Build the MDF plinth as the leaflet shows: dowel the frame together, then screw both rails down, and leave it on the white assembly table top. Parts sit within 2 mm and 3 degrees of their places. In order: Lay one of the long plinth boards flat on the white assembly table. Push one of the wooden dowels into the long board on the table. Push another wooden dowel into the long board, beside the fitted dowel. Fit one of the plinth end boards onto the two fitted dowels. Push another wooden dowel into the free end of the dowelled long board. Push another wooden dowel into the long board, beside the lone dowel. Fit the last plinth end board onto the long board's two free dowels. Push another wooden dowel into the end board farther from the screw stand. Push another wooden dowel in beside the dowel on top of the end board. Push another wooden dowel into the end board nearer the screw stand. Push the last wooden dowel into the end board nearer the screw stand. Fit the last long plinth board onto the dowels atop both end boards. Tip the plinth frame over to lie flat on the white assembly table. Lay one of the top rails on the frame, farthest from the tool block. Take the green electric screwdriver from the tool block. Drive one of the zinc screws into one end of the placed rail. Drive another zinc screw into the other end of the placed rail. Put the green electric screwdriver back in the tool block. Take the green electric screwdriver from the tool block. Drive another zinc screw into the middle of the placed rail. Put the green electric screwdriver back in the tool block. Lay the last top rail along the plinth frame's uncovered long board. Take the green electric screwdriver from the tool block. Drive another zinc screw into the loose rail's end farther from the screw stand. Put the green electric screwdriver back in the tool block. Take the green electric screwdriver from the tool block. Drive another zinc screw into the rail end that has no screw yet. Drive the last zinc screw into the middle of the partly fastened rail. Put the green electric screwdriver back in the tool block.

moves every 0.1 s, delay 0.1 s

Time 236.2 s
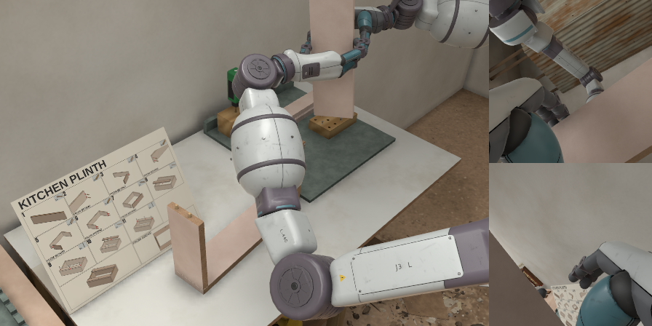C539 R560655556460526412409492540114t521491653i533625655m509625654e717660573 L552643533532502595406512532093t523499653i530385655m506385655e531692396

R489541504518497498500 L487481495495488487500
R490541502518498498500 L486481495494488487500e494496480
R493540498518497498500 L486482494494488487500e493493479
R496540495519497498500 L485483493495489487500e493492479
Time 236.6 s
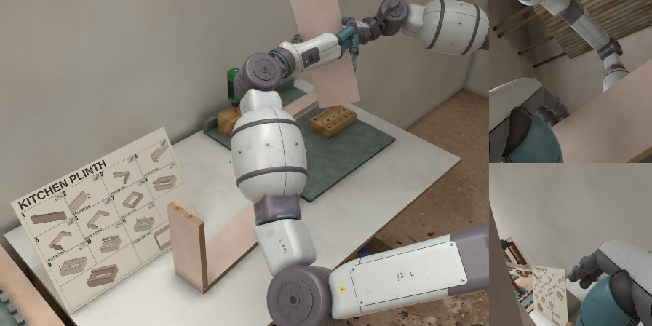C539 R555674559465550421406485532114t521491653i533625655m509625654e710664573 L545635532515507599406533512093t522499653i530385655m506385655e529691388

R499538493519497498500 L485485492495489487500
R501537492518497498500 L484486493494489487500
R502536491518497498500e500497501 L482487492493489486500
R503536489518497498500e500495502 L481489492493490486500
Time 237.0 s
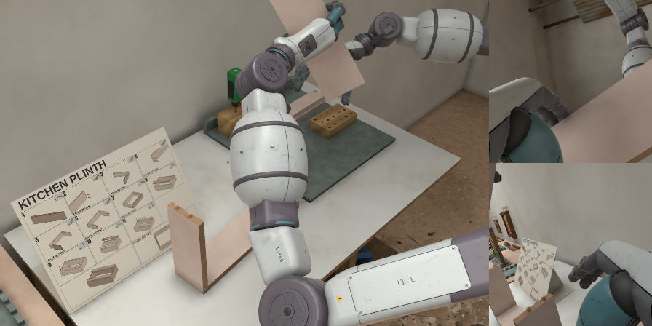C539 R554693557471571436404481522114t521491653i533625655m509625654e708665573 L537629529500516599415551492093t522499653i530385655m506385655e525686378

R504535488518497498500 L480491491493490487500
R505533487518496498500 L479494490492491487500t499452495m501516499
R505527488519496498500 L477494489492491487500e485462470
R505523490518497498500 L476496489492491487500e486456469
